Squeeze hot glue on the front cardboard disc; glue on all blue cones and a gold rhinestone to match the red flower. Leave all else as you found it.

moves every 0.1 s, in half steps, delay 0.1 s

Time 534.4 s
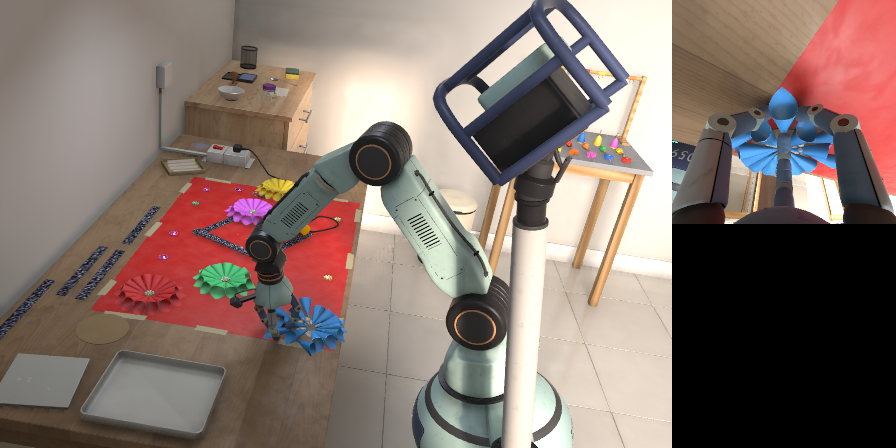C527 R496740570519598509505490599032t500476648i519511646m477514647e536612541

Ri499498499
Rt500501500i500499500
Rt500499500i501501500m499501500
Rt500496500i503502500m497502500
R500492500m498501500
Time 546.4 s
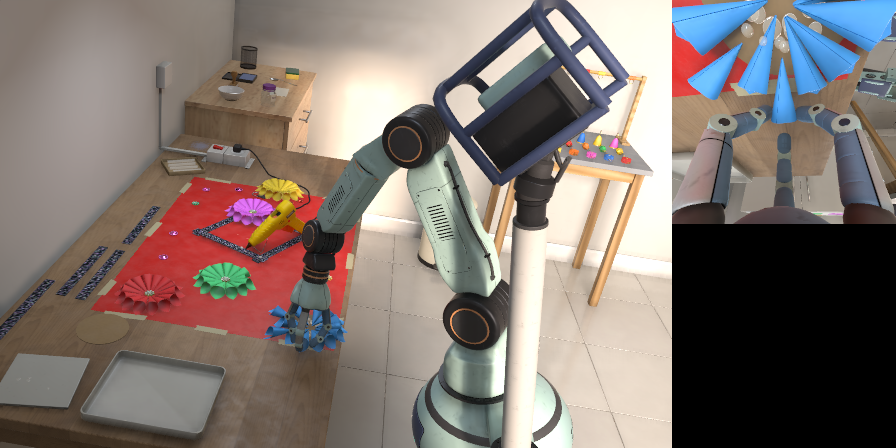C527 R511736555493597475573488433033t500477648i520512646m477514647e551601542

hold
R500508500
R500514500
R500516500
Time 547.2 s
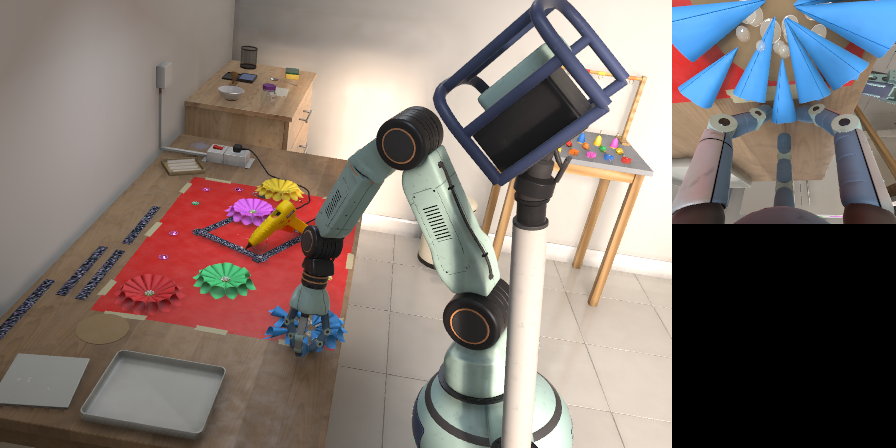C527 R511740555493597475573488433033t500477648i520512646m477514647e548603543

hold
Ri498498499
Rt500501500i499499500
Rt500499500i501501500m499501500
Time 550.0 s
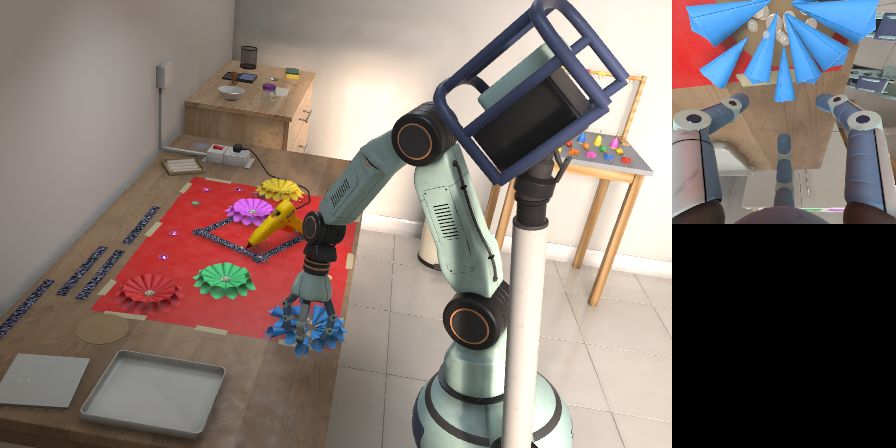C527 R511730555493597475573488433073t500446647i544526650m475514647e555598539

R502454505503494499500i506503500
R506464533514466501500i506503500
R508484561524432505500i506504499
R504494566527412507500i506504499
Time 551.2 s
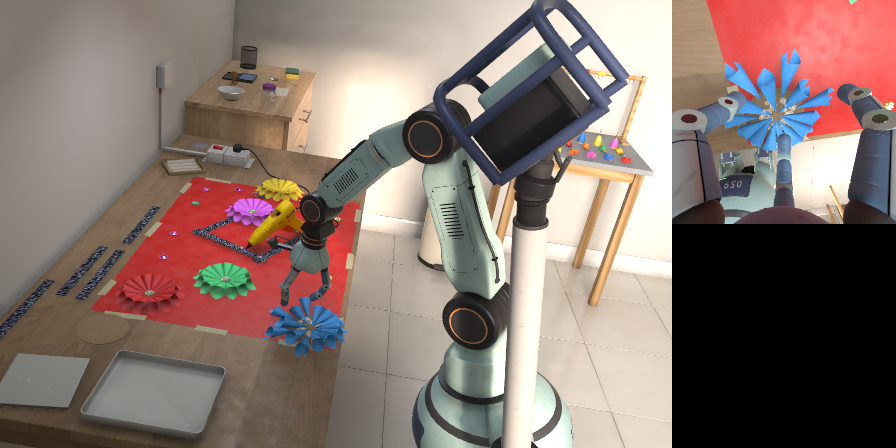C527 R505720586489598515551492586090t500444647i564537646m475514647e559596538

R435466575542424513500i503502499
R421466589542456523500i503502499
R413470605540484535500
R420488610533498537500
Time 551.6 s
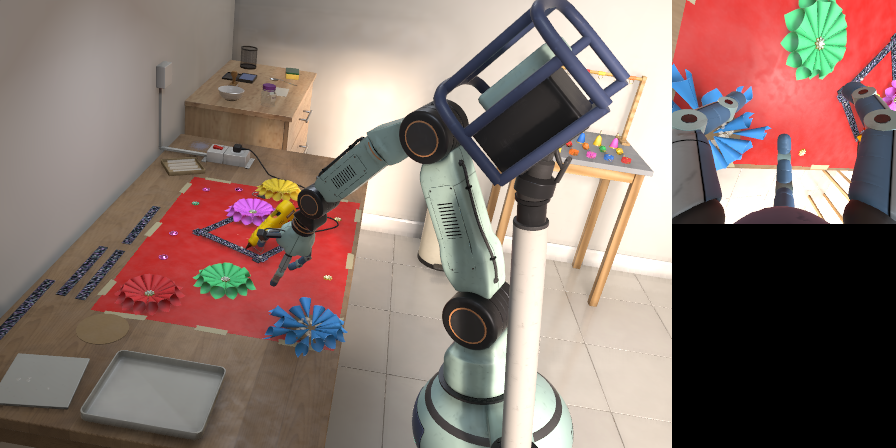C527 R488713606466587537520469593093t500444647i568539646m475515647e556598541

R432504606527504534500i502501500
R441508606530504533500
R444502613538500534500
R443492604548486526500i502501500
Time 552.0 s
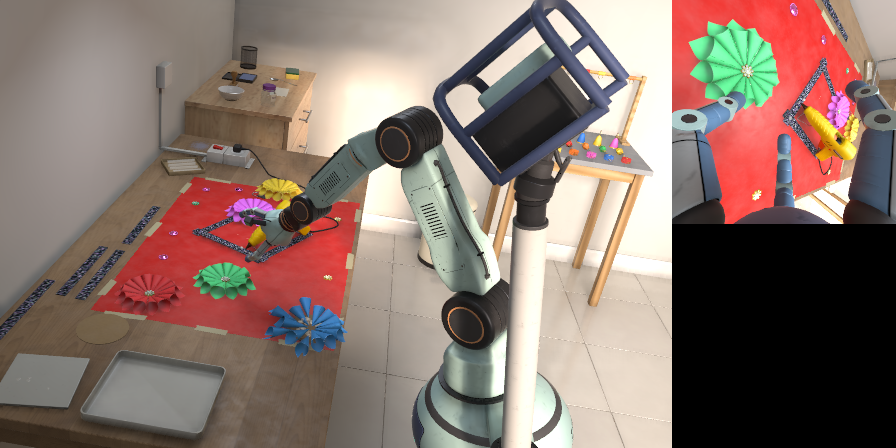C527 R474713631447565555530454583094t500444647i570541645m475515647e547608553

R441478582565464504500i502501499
R443470561579452486500i503501499
R452474545585450476500i503501499
R470490542581456476500i502501500
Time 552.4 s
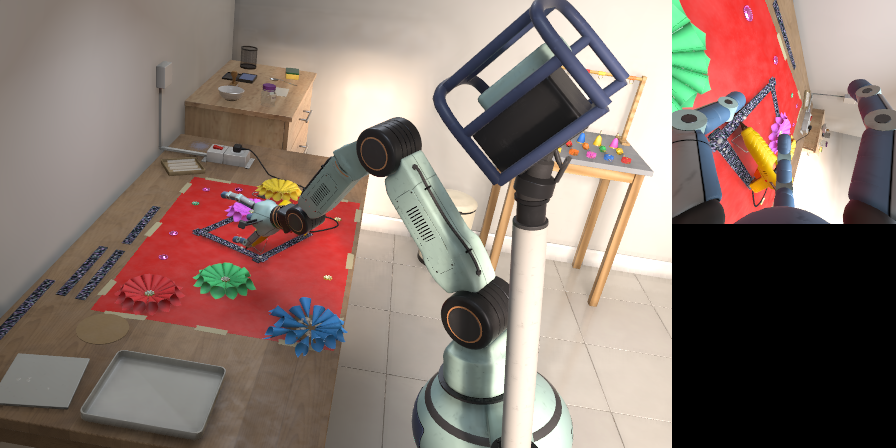C527 R461707646431537562501415552096t500444647i572542645m475515647e541617563

R504516549565472487500
R547536562546490499500i502501500
R590546572519508507500i502502499
R617550574498520510500i503502499
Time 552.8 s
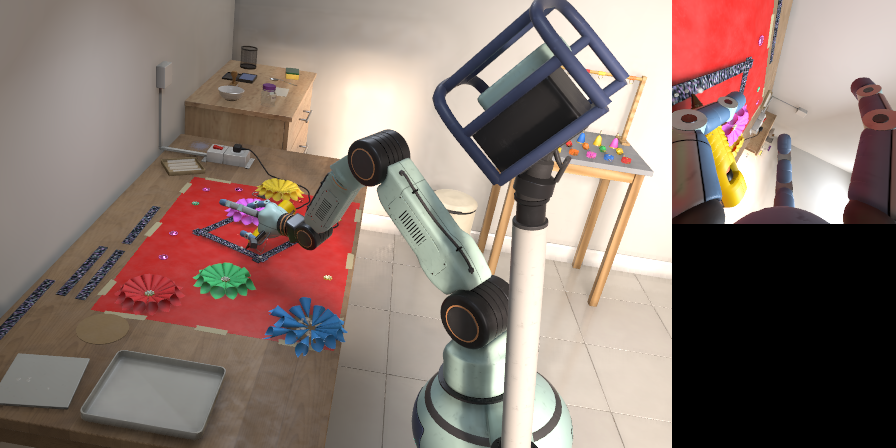C527 R470713659426519565493402521098t500444647i575543644m475515647e540628576

R626548567489522511500i503502498
R627544559487524512500
R621540553489524513500
R603534539489520511500
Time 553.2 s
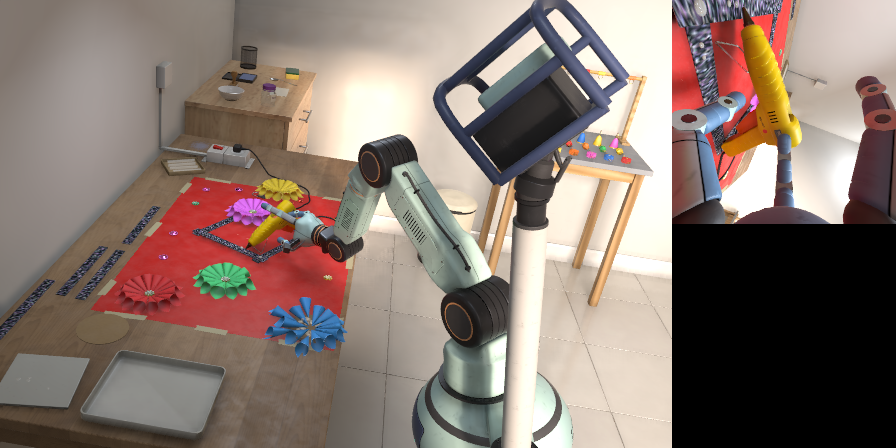C527 R498722672437519575506404529100t500444647i578545643m475515647e547633587

R572522524493514508500
R540512512496508505500
R515506506
hold
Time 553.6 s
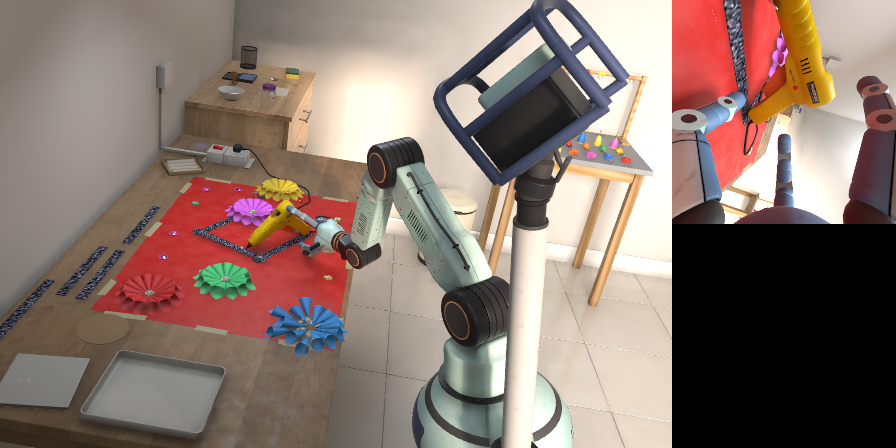C527 R509726676441519578512406532100t500444647i578545642m475515647e551634590

hold
hold
R495500507
R489502517501498498500
R479506532501496498500
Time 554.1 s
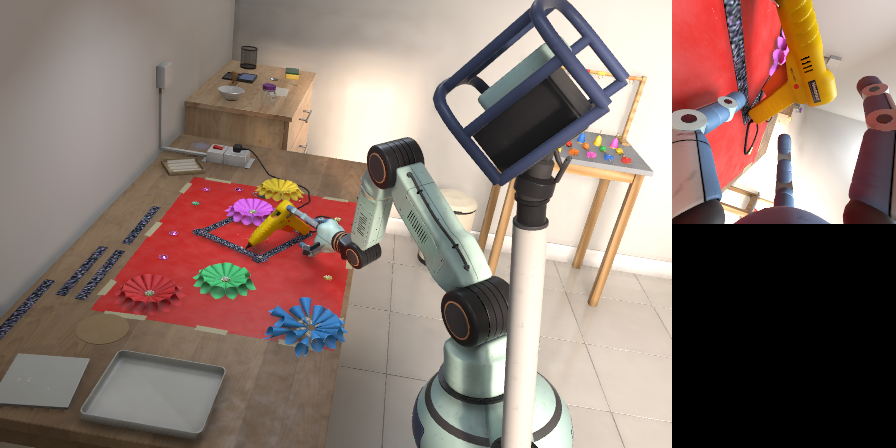C527 R508726677441519578512406532100t500444647i578545642m475515647e551635591

R469508546501494498500
R463506550
R462504547
R472502532
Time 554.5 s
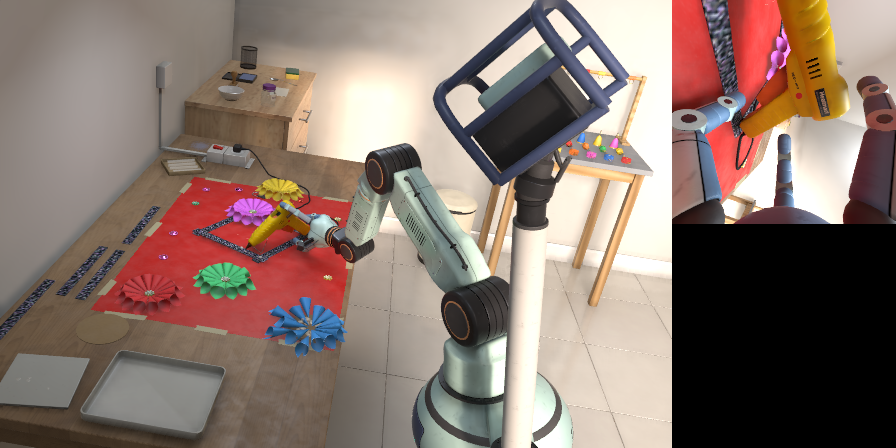C527 R501727687439519577510406532100t500444647i578545642m475515647e550642594

R486500518
R495500507
hold
hold
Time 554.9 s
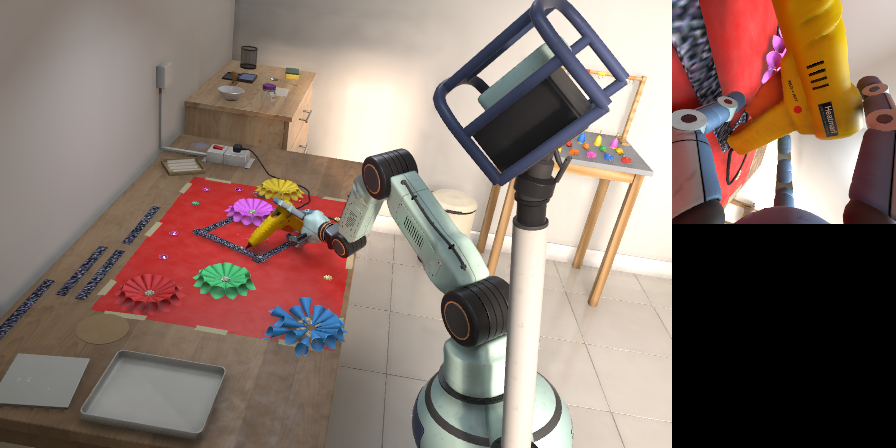C527 R498727690439519577510406532100t500444647i578545642m475515647e549643595

hold
Rt500504500i488493504m505497500
hold
hold
Ri497498501m505497500
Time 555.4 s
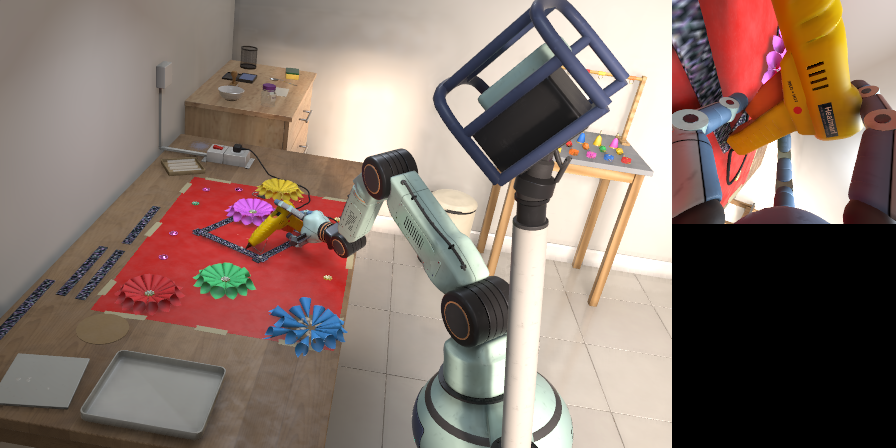C527 R498727690439519577510406532088t500447647i569540645m480512647e549643594

Rm505497500
Rt500496500
Rt500499500i496498501m502498499
Rt500504500i491495503m506496497
Rt500509500i486492504m510494495
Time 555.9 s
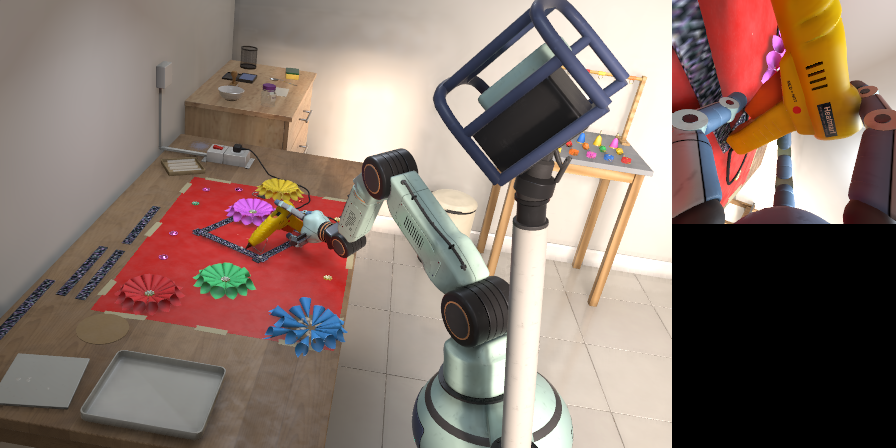C527 R498727690439519577510406532085t500446647i568539646m483510647e549643594

Rt500510499i484491504m512493494
hold
Rm510493495
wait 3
R502502501500498500500
hold
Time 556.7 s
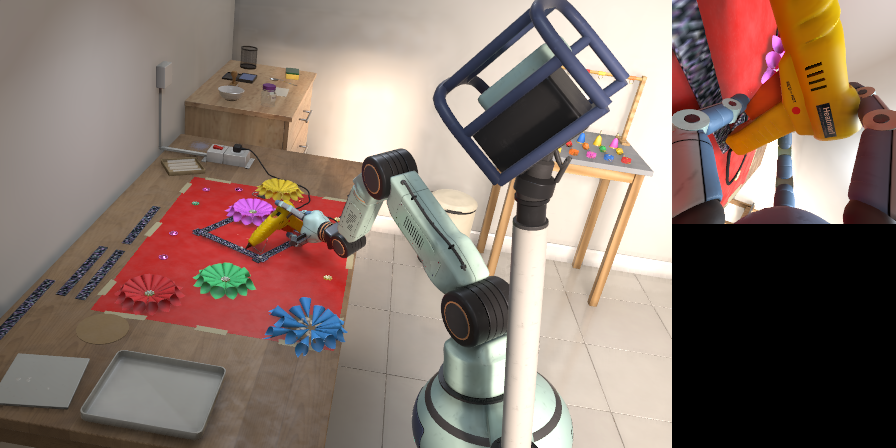C527 R498727690438519576510406531081t500449646i566538646m485510646e549643595

R502502501500500500500
hold
hold
R499480502
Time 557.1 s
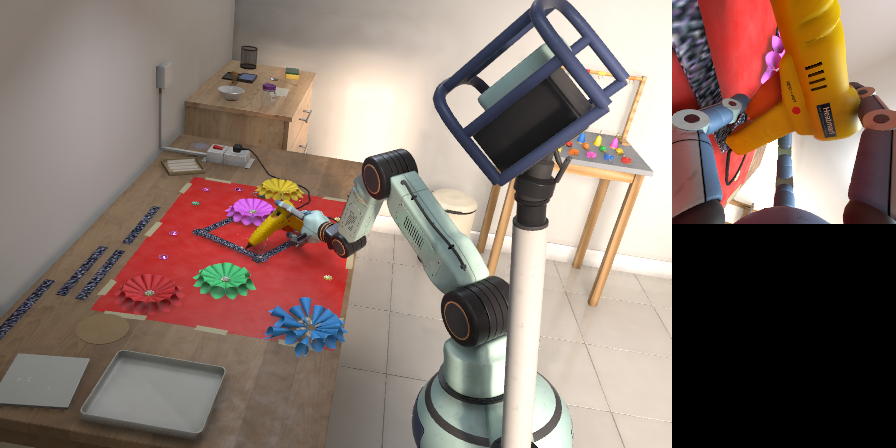C527 R498727690438519577510406531081t500449646i566538646m485510646e549643595

R500454500m508492495
R503412488505494498500t500509500i489495503
R506382470511486494500
R505382433519472486500i491496502m507494496
